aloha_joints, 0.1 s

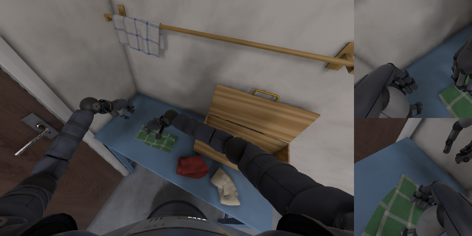R joints 47 1 -70 59 56 -46 -20, 532 130 39, 0 1 -100, 37 93 1, 54, tips 15 12 124, 21 81 125, 4 81 125, -13 82 122, -27 84 109. L joints 24 36 -19 89 56 -58 -14, 599 264 143, 8 -14 -99, -88 45 -14, 25, tips 15 -27 124, 21 -67 125, 4 -66 125, -13 -67 121, -27 -69 109. Torso joints 775. Base. Head 0 52. Camera 125 0 719, 61 0 -79, 0 -100 0
[0.417, 0.635, -0.332, 1.545, 0.977, -1.010, -0.244, 0.26, 0.015, -0.027, 0.124, 0.021, -0.067, 0.125, 0.004, -0.066, 0.125, -0.013, -0.067, 0.121, -0.027, -0.069, 0.109, 0.816, 0.014, -1.221, 1.028, 0.984, -0.797, -0.351, 0.56, 0.015, 0.012, 0.124, 0.021, 0.081, 0.125, 0.004, 0.081, 0.125, -0.013, 0.082, 0.122, -0.027, 0.084, 0.109, 0.775, 0.000, 0.000, 0.000, 0.000, 0.909]

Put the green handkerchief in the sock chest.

[0.416, 0.634, -0.333, 1.543, 0.976, -1.008, -0.245, 0.26, 0.015, -0.027, 0.124, 0.021, -0.067, 0.125, 0.004, -0.066, 0.125, -0.013, -0.066, 0.122, -0.027, -0.069, 0.109, 0.811, 0.002, -1.245, 0.976, 1.010, -0.752, -0.379, 0.56, 0.015, 0.013, 0.124, 0.021, 0.080, 0.125, 0.004, 0.081, 0.125, -0.013, 0.083, 0.122, -0.027, 0.084, 0.109, 0.776, 0.000, 0.000, 0.000, 0.000, 0.909]
